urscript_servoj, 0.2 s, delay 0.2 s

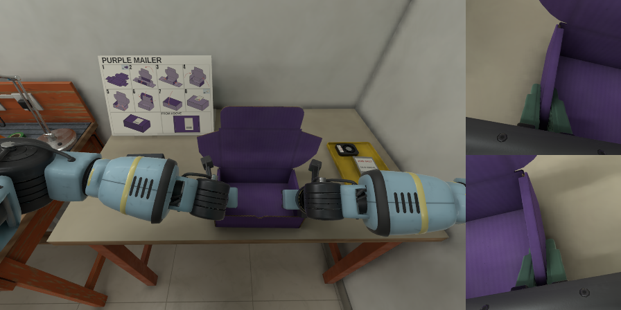R joints 95 44 -104 118 33 -71 90, 490 -185 23, 53 -2 -85, -1 -100 1, 9. L joints 100 20 -107 109 38 -79 100, 490 45 39, 55 0 -84, -2 -100 -1, 10. Torso joints 444. Base. Head 0 47. Camera 170 0 557, 68 0 -73, 0 -100 0
servoj([1.6660, 0.7678, -1.8217, 2.0575, 0.5710, -1.2413, 1.5672]) # right
rq_move(234) # right
servoj([1.7472, 0.3503, -1.8624, 1.9035, 0.6671, -1.3756, 1.7434]) # left
rq_move(233) # left
set_torso([0.444])
set_base([0.000, 0.000, 0.0000])
set_head([0.0000, 0.8189])

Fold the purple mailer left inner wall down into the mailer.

servoj([1.6572, 0.7642, -1.8300, 2.0530, 0.5358, -1.2427, 1.5760]) # right
rq_move(255) # right
servoj([1.7027, 0.3426, -1.8770, 1.8566, 0.6331, -1.3348, 1.7442]) # left
rq_move(236) # left
set_base([0.000, 0.000, -0.0001])
